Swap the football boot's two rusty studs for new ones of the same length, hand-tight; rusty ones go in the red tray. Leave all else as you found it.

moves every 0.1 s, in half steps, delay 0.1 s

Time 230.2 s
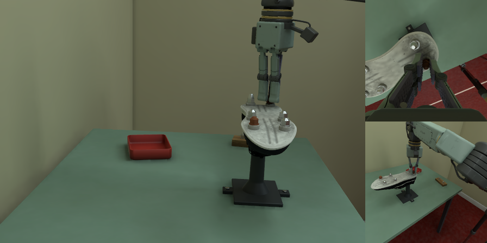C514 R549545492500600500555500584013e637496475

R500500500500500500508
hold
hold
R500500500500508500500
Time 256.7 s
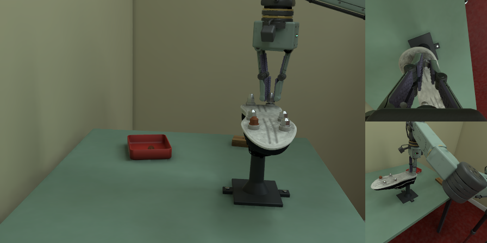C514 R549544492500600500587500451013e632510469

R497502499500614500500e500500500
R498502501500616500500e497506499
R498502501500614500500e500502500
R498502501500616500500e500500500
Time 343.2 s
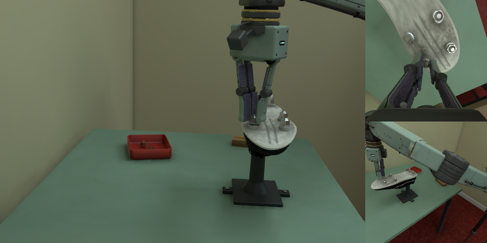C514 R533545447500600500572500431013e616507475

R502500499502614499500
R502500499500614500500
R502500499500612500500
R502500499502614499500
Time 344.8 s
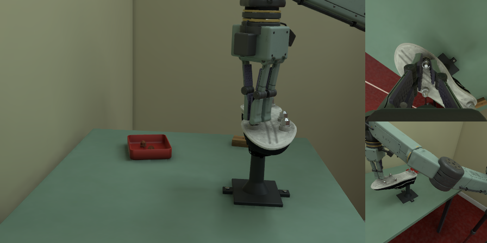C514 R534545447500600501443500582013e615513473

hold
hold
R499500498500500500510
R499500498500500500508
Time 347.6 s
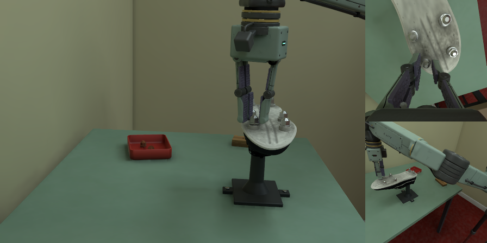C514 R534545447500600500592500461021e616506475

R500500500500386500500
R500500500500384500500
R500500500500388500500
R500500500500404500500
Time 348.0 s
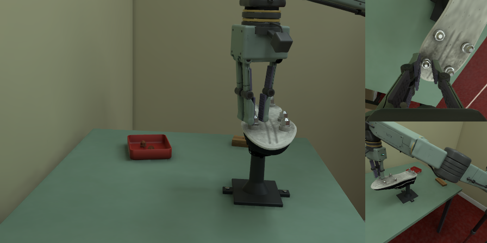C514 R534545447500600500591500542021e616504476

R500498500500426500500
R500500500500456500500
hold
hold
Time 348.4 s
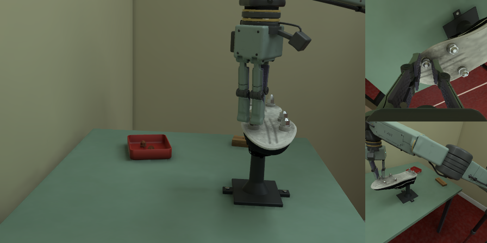C514 R534545447500600500556500583021e616503477

R500500500500500500479
hold
hold
hold
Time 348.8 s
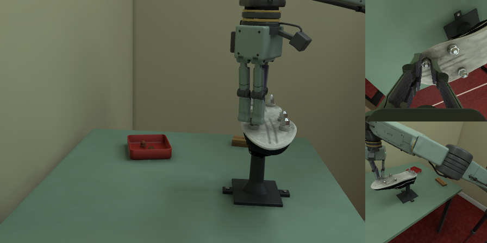C514 R534545447500600500555500584014e617503477

hold
hold
R500500500500504500500
R500500500500538500500
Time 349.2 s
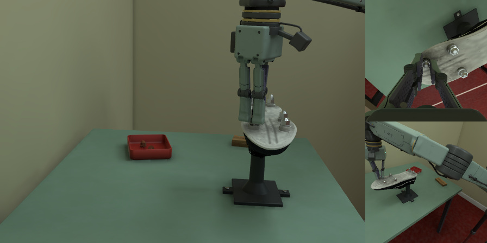C514 R534545447500600500555500584013e617503477

R500500500500582500500
R500500500500608500500
R500500500500616500500
R500500500500616500500
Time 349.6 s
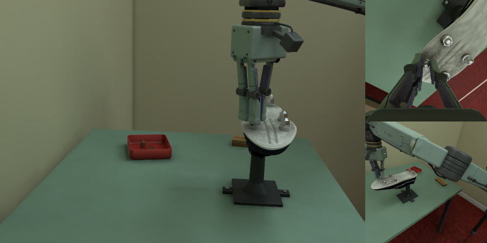C514 R534545447500600500587500549013e616504476

R500500500502614499500
R500500500502616499500
R500500500500614500500
R500500500501616502500
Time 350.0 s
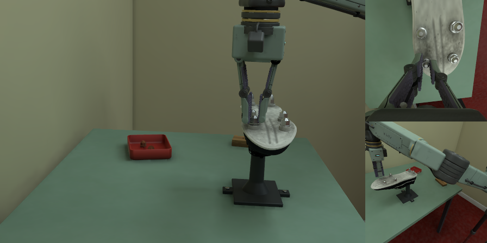C514 R534545447501600500594500467013e616506475

R500500500502614499500
R500500500502614499500
R500500500500614500500
R502500499500616500500
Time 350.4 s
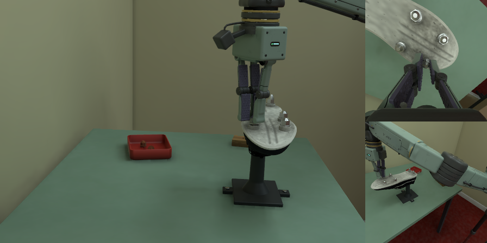C514 R533545447500600500539500408013e616509475

R502500499500614500500
R502500499502616499500
R502500499500614500500
R500500500500616500500
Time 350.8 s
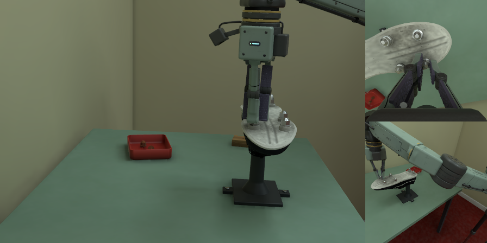C514 R533545447500600500467500406013e616510474

R500500500500614500500
R499500498499614498500
R501500497500612500500
R501500497500616500500
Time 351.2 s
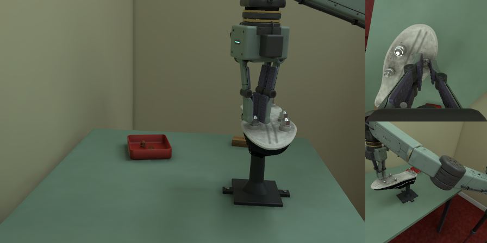C514 R534545447500600500404500471013e615512473

R499500498500616500500
R499500498499612498500
R499500498498612501500
R499500498498596501500
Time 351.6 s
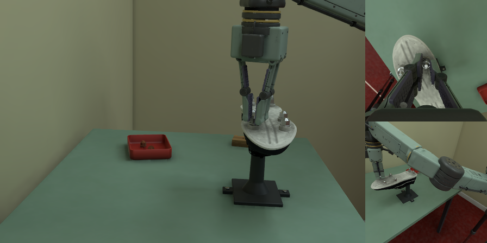C514 R534545447500600501415500552013e615513473

R499500498500574500500
R499500498500542500500
hold
hold
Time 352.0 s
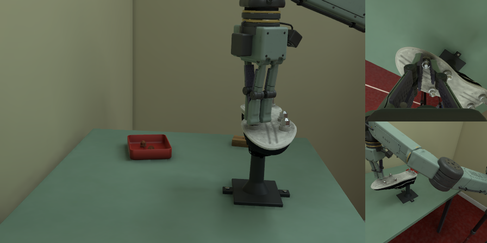C514 R534545447500600501454500589013e614514473

R499500498498500501510
R499500498498500501508
hold
hold
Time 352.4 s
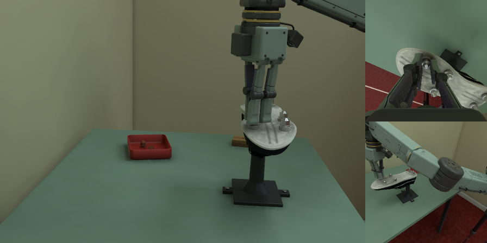C514 R534545447500600500456500590017e615514473

R501500502500496500500
R501500502500462500500
R500500500500418500500
R500500500500392500500
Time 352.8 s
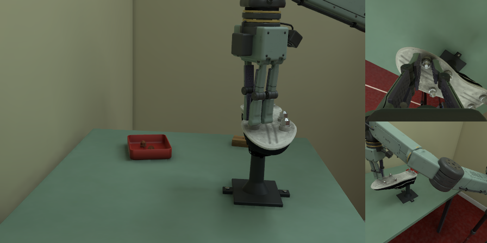C514 R534545447500600500452500588021e615513473

R498500501500388500500
R500500500500384500500
R500498500500384500500
R500500500500388500500
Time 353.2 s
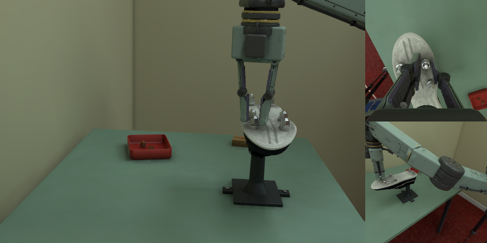C514 R534545447500600500402500519021e615512473

R500500500500384500500
R500500500500386500500
R500500500500388500500
R500500500498388501500
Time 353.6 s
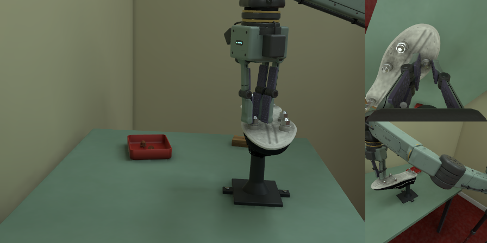C514 R534545447500600500415500448021e615511474

R500500500498384501500
R500498500500386500500
R500500500500386500500
R500500500500386500500
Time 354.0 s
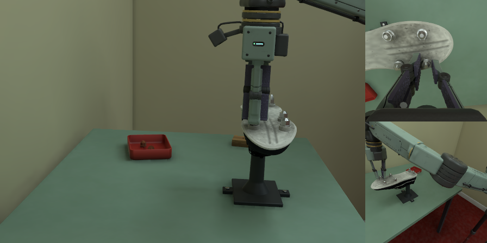C514 R534545447500600500491500400021e616509474

R500500500500386500500
R500500500500386500500
R500500500500386500500
R500500500500386500500e503498501
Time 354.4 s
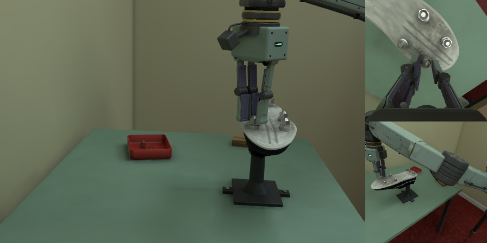C514 R534545447500600500568500427021e616507475

R500500500500386500500
R500500500500384500500
R500500500498384501500
R500500500500388500500
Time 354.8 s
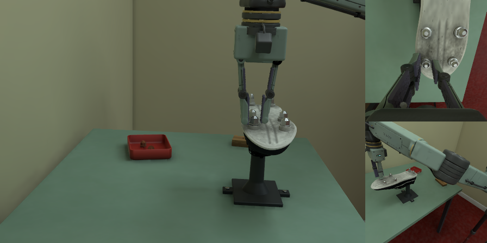C514 R534545447500600500600500502021e616506475

R500500500500388500500
R500500500500404500500
R500500500500428500500
R500498500500458500500
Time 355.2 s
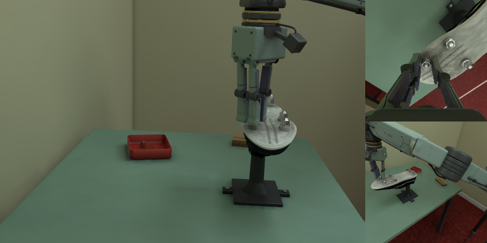C514 R534545447500600500570500572021e617504476

R500500500500484500500
hold
R500500500500500500479
hold
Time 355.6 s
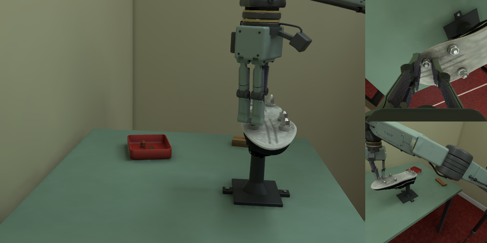C514 R534545447500600500555500584021e617503477

hold
hold
hold
hold
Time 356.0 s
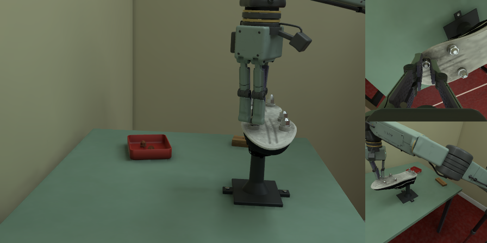C514 R534545447500600500555500584014e617503477

R500500500500504500500
R500500500500538500500
R500500500500582500500
R500500500500606500500
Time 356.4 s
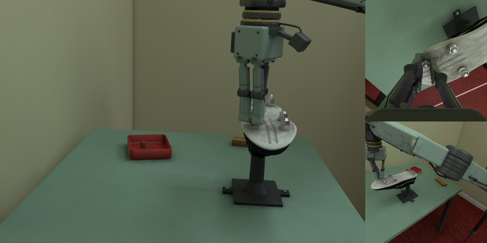C514 R534545447500600500558500581013e617503477

R500500500500614500500
R500500500500616500500
R500500500500612500500
R500500500500614500500
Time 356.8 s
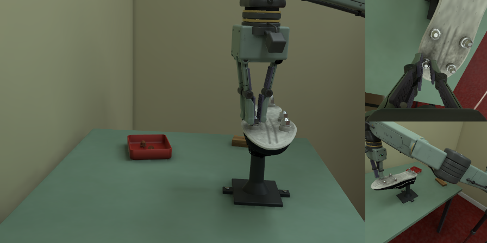C514 R534545447500600500600500508013e617506475

R500500500500614500500
R500500500500616500500
R500500500500616500500
R500500500500616500500
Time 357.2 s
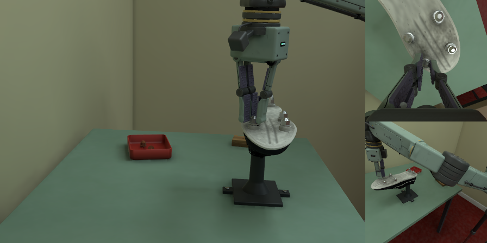C514 R534545447500600500573500432013e616508475

R500500500500614500500
R500500500500616500500
R500500500500616500500
R500500500500616500500
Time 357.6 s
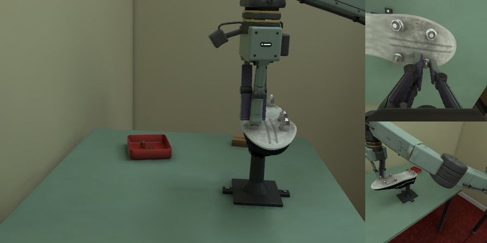C514 R534545447500600500509500400013e616510474

R500500500500616500500
R500500500500616500500
R500500500500614500500
R500500500500616500500
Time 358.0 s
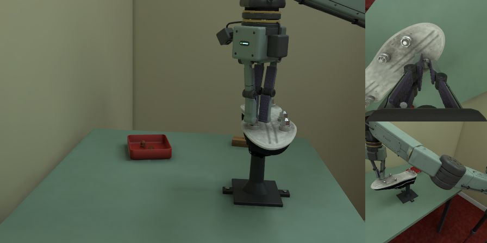C514 R534545447500600500424500435013e615511474

R500500500500616500500
R499500498500614500500
R499500498500616500500
R500500500500614500500
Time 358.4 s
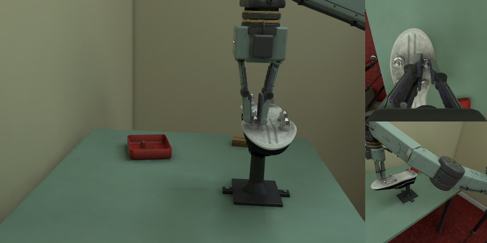C514 R534545447500600500401500513013e615513473

R500500500500614500500
R500500500500596500500
R499500498500570500500
R499500498500542500500
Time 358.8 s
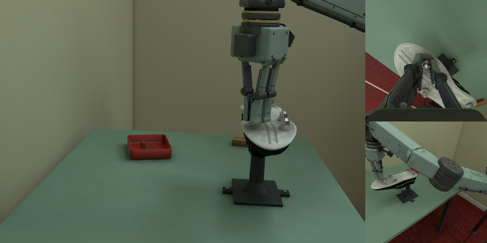C514 R534545447500600500434500575013e615514473

hold
hold
R500500500498502501500
R500500500498504501510
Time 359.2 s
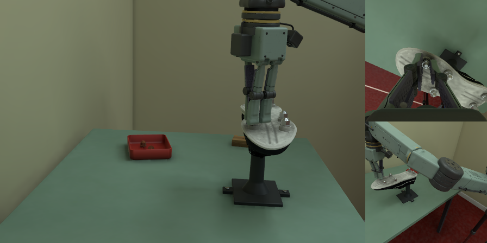C514 R534545447500600500455500589013e614514473

R499500498500502500508
hold
R500500500
R501500502500492500500
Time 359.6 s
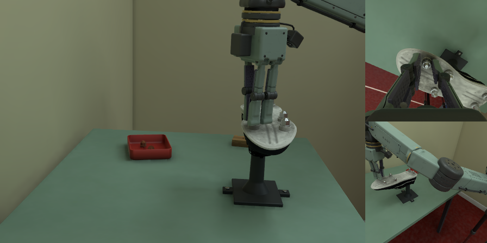C514 R534545447500600500457500590021e614514473

R501500502500454500500
R503500501500412500500
R501500502500392500500
R501500502500386500500
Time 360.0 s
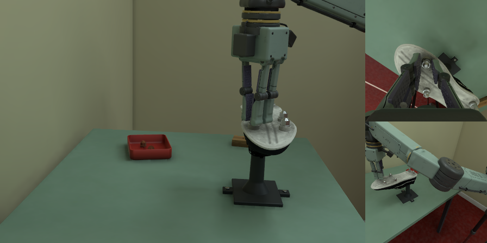C514 R534545447500600500430500572021e615513473

R498500501500386500500
R498500501500386500500
R498500501500386500500
R498500501500384500500
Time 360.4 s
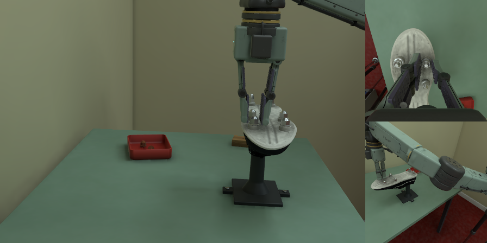C514 R534545447500600500400500497021e615512473

R499500498500386500500
R499500498500384500500
R499500498500384500500
R499500498498388501500
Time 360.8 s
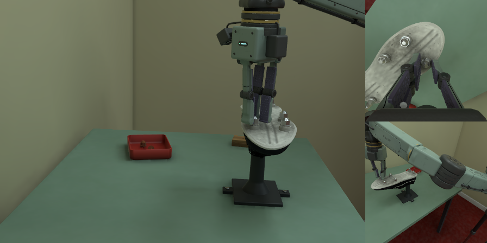C514 R533545447500600501437500423021e615511474

R499500498500386500500
R499500498500386500500
R499500498500384500500
R500500500500386500500
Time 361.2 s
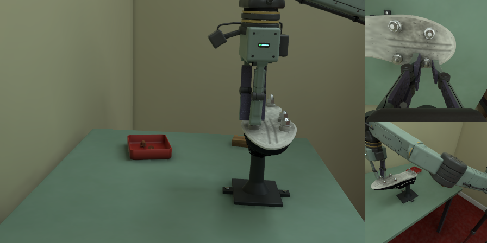C514 R533545447500600500514500401021e615509475

R502500499500384500500
R502498499500386500500
R502500499500388500500e500498500
R502500499500384500500
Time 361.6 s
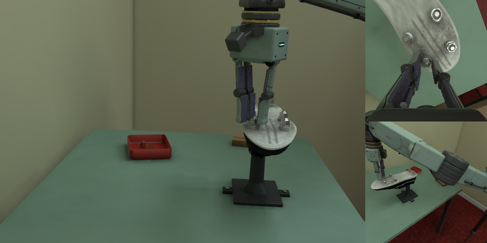C514 R533545446500600500577500436021e616507475

R502500499500382500500
R502500499500384500500
R503500501500386500500
R501500502500388500500
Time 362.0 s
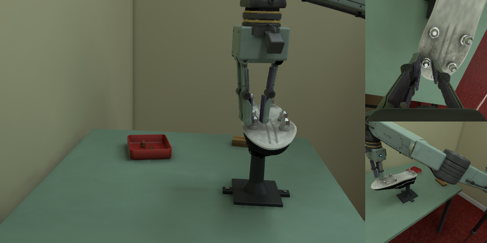C514 R534545446500600500597500524021e617506476

R500500500500410500500
R500500500500434500500
R500500500500464500500
R501500502500488500500
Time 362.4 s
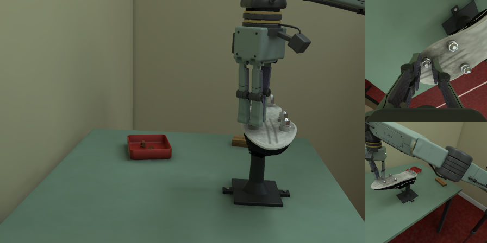C514 R534545446500600500561500579021e617504476

hold
hold
R500500500500500500479
hold
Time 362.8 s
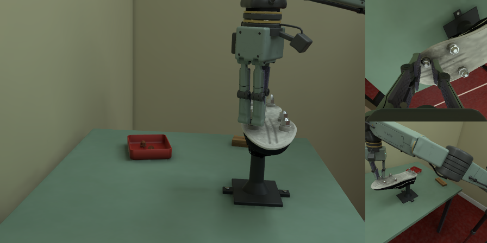C514 R534545447500600500557500582021e617503476

hold
hold
hold
hold
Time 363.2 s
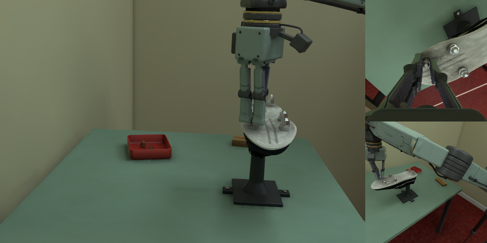C514 R534545447500600500556500583014e617503476

R500500500500508500500
R499500498500546500500
R499500498500588500500
R499500498500612500500
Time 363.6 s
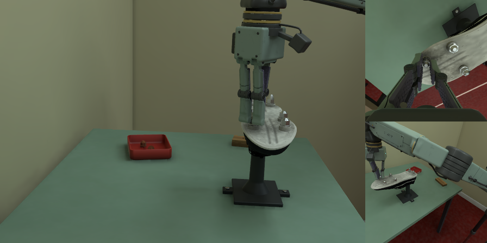C514 R534545447500600500567500575013e617504476

R497500499500614500500
R497500499500614500500
R497500499500614500500
R498500501500614500500
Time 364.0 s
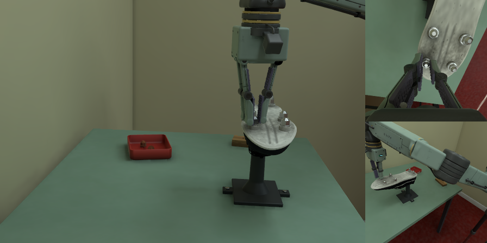C514 R534545446500600500599500512013e616506475

R498500501500616500500
R498500501500614500500
R498500501500614500500
R500500500500614500500
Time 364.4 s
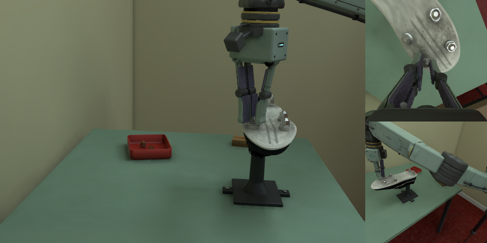C514 R533545446500600500575500434013e615508475

R500500500500616500500
R500500500502616499500
R501500502502616499500
R501500502500616500500
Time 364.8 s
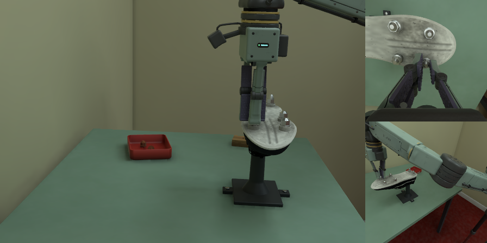C514 R533545447500600500503500400013e615510474

R501500502500616500500
R500500500500614500500
R502500499500616500500
R502500499500616500500
